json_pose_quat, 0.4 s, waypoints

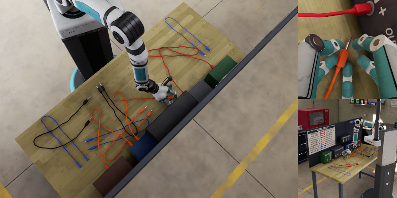R 526 351 27, 31 62 -72, 75 -62 -21, 33, tips 0 -25 147, 25 -8 147, 15 20 147, -14 20 147, -24 -8 147. Base. Camera 868 15 1351, -27 15 -95, 37 93 4
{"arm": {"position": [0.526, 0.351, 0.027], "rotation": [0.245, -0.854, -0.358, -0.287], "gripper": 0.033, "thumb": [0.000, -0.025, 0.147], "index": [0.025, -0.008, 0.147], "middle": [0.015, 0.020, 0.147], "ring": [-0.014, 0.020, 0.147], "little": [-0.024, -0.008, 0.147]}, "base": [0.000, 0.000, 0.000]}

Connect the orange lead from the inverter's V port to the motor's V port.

{"arm": {"rotation": [0.247, -0.853, -0.357, -0.289], "gripper": 0.013, "thumb": [0.000, -0.015, 0.144], "index": [0.013, -0.004, 0.142], "middle": [0.007, 0.009, 0.143], "ring": [-0.006, 0.008, 0.142], "little": [-0.011, -0.004, 0.142]}}
